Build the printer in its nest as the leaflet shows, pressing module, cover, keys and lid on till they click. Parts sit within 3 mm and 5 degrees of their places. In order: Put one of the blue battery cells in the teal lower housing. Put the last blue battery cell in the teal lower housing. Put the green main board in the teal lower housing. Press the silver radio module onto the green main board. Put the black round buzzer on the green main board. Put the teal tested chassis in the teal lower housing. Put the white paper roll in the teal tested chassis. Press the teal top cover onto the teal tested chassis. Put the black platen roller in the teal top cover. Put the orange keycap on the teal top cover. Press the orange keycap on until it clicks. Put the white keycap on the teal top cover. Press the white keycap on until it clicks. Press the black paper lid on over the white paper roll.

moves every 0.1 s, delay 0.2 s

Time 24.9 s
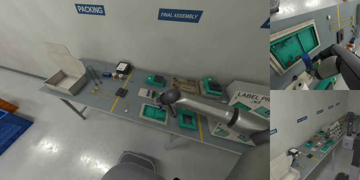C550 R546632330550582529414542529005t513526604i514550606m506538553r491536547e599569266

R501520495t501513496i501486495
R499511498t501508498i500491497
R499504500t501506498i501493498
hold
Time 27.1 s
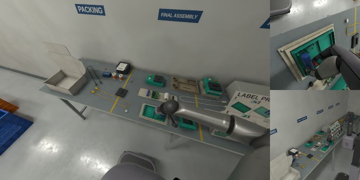C550 R549644324554580527416548525006t513525604i513551606m506538553r491536547e600574265

R499508500
R499507500
R499507500t501510497i501492497
R499506500t501512497i501490497m500500499
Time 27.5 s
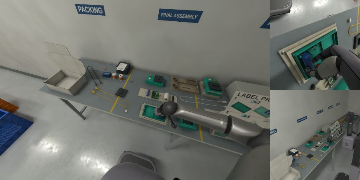C550 R549647324554580527416548525007t513524604i513550606m506538553r491536547e600575266

R500505500t502514496i502489496
R500504500t502516496i502488496
Rt502518494i502487495
hold
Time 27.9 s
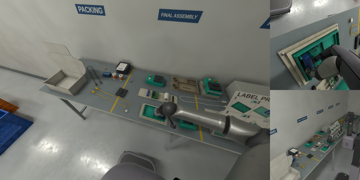C550 R549649324554580527416548525007t513524604i513549605m506538553r491536547e599576266

R500502499
R500501500
hold
R500501500
hold
hold
R499500500
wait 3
R499499500
